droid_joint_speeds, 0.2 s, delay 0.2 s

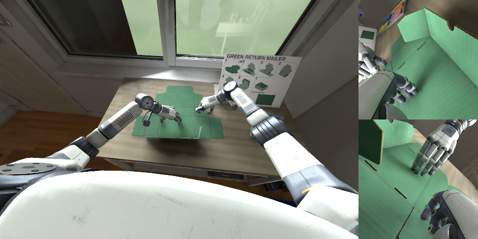R joints 56 10 -54 34 98 -81 -100, 595 -60 743, -6 19 -98, -30 93 20, 29, tips 18 16 107, 16 76 108, 6 44 74, -10 40 66, -21 39 60. L joints 23 35 -36 99 67 -67 -54, 487 129 755, 13 -2 -99, -13 99 -4, 89, tips 11 8 123, 17 -95 126, 4 -98 125, -12 -93 122, -28 -94 107. Torso joints 678. Base. Head 10 57. Camera 115 11 1376, 54 9 -84, 17 -99 0

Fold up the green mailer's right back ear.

[-0.50, 0.45, 0.16, 0.97, 0.19, 0.78, -0.26, 0.84, -0.005, 0.007, -0.001, 0.000, 0.000, 0.000, 0.000, 0.000, 0.000, 0.000, 0.000, 0.000, 0.000, 0.000, 0.000, -0.01, 0.01, 0.01, -0.02, 0.02, 0.01, -0.03, 0.10, 0.000, 0.000, 0.000, 0.000, 0.000, 0.000, 0.000, 0.000, 0.000, 0.000, 0.000, 0.000, 0.000, 0.000, 0.000, 0.002, 0.000, 0.000, 0.00, 0.00, 0.00]
